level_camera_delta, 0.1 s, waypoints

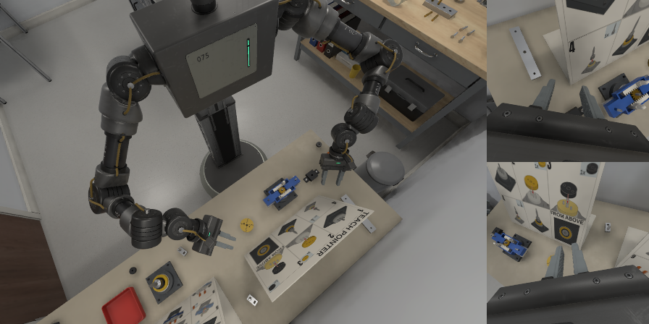R -78 789 44, 67 71 -21, -30 0 -95, 17. L 316 880 280, -4 82 -57, -100 -1 6, 49. Base. Camera 1837, -4 92 39, 100 4 0

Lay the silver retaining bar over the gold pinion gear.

R501500500500500502500 L533500486502479500500 B500500499
